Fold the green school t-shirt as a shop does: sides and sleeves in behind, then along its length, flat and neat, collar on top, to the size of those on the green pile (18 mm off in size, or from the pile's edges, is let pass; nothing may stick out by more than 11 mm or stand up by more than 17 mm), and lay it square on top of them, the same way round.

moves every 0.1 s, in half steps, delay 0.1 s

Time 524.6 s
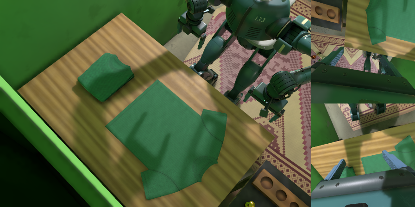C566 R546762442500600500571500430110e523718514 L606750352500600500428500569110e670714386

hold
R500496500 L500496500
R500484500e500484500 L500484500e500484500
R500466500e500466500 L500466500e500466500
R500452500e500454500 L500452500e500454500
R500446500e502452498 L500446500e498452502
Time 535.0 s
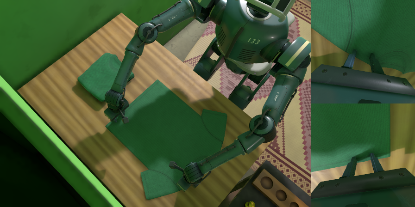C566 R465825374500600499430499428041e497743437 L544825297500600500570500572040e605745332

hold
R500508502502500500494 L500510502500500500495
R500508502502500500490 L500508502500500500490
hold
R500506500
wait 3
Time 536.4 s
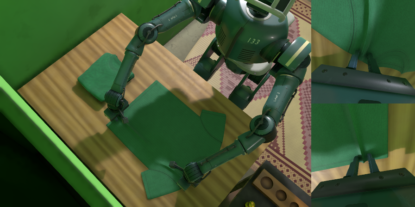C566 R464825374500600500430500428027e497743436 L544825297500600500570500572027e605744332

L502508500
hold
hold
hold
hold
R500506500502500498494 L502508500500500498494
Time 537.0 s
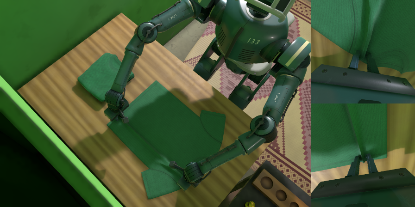C566 R465825374500600499430499428022e497743437 L544825297499600500570501572022e605744332

hold
hold
R502506502500500500500 L500506498
R502506502500500500496 L500506498500500500496
hold
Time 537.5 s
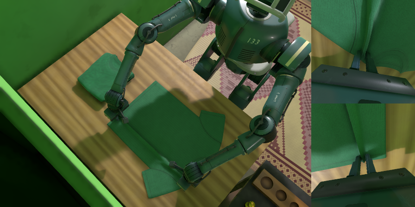C566 R465825374500600500430500429013e497743436 L544825297500600500570500572013e605744332

R500506500
hold
R500506500500500500496 L502506500500500500496
hold
hold
hold
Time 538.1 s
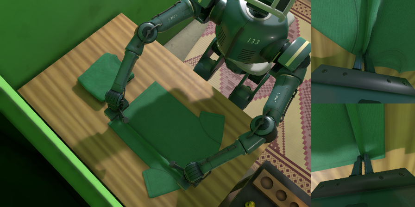C566 R465825374499600500430499429009e497743437 L544825297499600500570501572008e605744332

R500506500500500498497 L500508498500500498497
hold
R500506500500500500503 L500506500500500500503
hold
R500506500500500500495 L500508500500500500495
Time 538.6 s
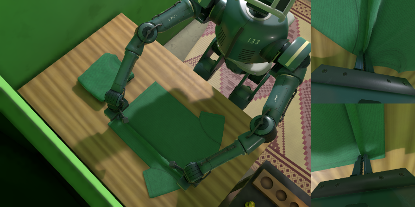C566 R464825374500600499430499429006e497743437 L544825297500600500570501572004e605744332

hold
hold
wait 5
R500490500 L502490498
R500472500500500502500 L500472498498500502500e509470491
R498456500497500504500 L500456498497500504500
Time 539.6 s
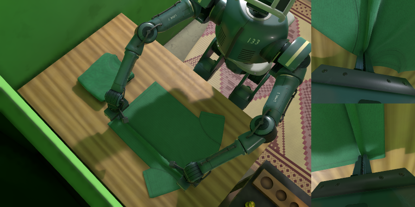C566 R465825374500600499430499429004e497743437 L544825297500600500570500572003e606744332

R500448502495500503500 L500448498495500503500
R498446500495500503500 L501446496495500503500
R496442497495500503500 L499442496495500503500
R496438497495500503500 L499438496497500504500
R496434499495500505500 L497434495495500505500
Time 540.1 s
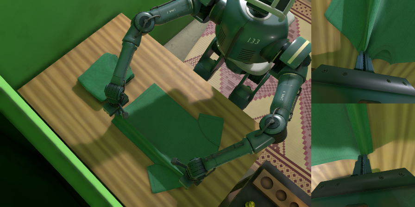C566 R464811374497600496430495429004e494732442 L544811296497600496570505572003e611734329

R496432497495500507500 L497434495493500507500e519456495
R497432495493498509500e499452522 L497434495491500509500e523450497
R495432495490500511500 L495432495490500511500
R493430495488500512500 L493428493488500510500
R493430493488500512500 L491430491488500512500
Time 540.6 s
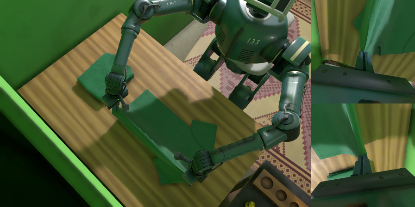C566 R463793373490599490431485429004e493720448 L543794295489599490569515571003e617722328

R491428491486500512500 L491428491486500512500
R490428488486500512500 L491428491486500512500
R490430488488500512500 L490430488486500512500e519464505
R488430488488500514500 L488430488488500514500e517464507
R487430490486500514500 L490430488488500514500
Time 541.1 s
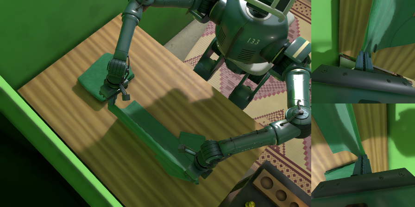C566 R461775371479595478433470432003e493711454 L541775293479595478566531568003e623713328

R487430490486500514500 L490430488486500512500
R488430488486500512500e510468514 L488430486486500512500
R488434486488500512500 L488432488486500512500
R488434486488500514500 L488432486486500514500
R488436486486500514500 L486436488486500514500e509476507
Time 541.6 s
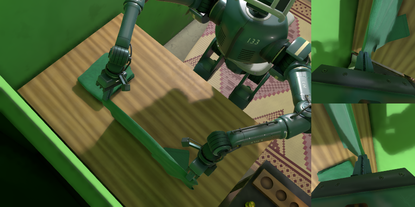C566 R458756368468589467438454437003e495703459 L538756290468589467562546564003e626706330

R486436488486500514500 L486438486486500514500e507476509
R486442488488500512500 L486442488488500512500e505480509
R486442486488500512500 L488444486488500510500
R488448486488500510500 L488446486488500510500
R488448488488500510500 L488450486488500510500
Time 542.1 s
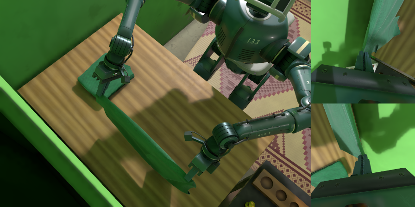C566 R454740364458580457444440443003e497698461 L534740286458580457556560558003e628701332

R488454488490500511500 L488454488490500511500
R488458488490500511500 L487456490490500511500
R489464490493500509500 L489462490491500509500
R491468493493500507500 L491468491493500507500
R495480495 L495480493
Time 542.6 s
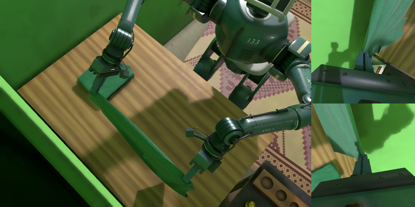C566 R451728361452572451450431448003e499696461 L531728283452572450550569552003e628699333

hold
hold
hold
hold
hold
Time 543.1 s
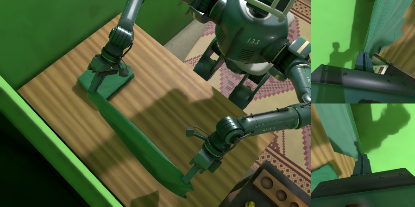C566 R451726361450570449451429449003e499695460 L530726282451571449549571551003e628698333

hold
hold
hold
hold
hold
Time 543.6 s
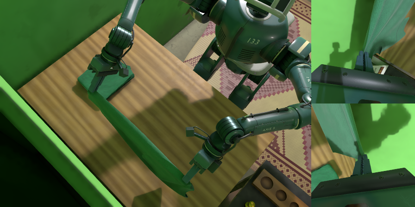C566 R451726361450571449451429449003e499695460 L530726282451571449549571551003e628699333

hold
hold
hold
hold
hold
R503512505 L504512503e506496501
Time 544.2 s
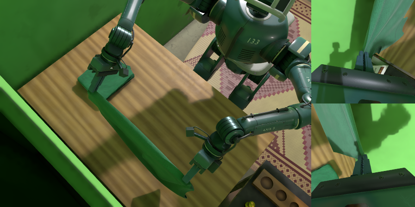C566 R451726361450571449451429449003e499695460 L530726282451571449549571551003e628699333

R505524507 L505524505
R507528509 L509528509
R511526510 L513524510
R516522515500500498500 L516522515500500498500
R519520519502500498500 L519520519
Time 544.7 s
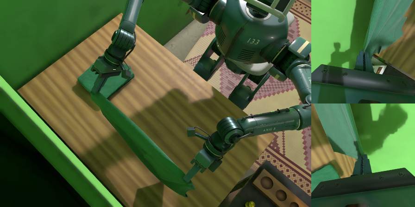C566 R453732363451571449451429449003e498696463 L532732284451571449549571551003e631699332

R523520524502500498500 L523520524502500498500
R524518528502500498500e500490526 L527520524502500498500
R526520528502500498500e502490529 L528522527503500496500
R528522529503500496500 L528522527503500496500
R526526526505500497500e492508525 L526524526503500496500
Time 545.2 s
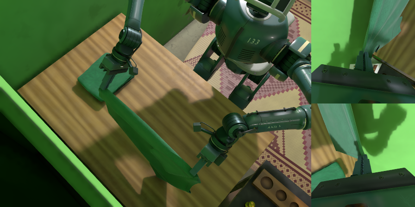C566 R459737369452573451450431448003e497695470 L539737291452573451551569552003e638699331

R524526526505502497500e488516522 L526526526505500497500
R524528526505502497500 L526528526505500495500e520498501
R526530528505500495500 L526530526505500495500e520498501
R526530528505500495500 L526530526505500495500
R526532528505500495500 L528534527505500495500
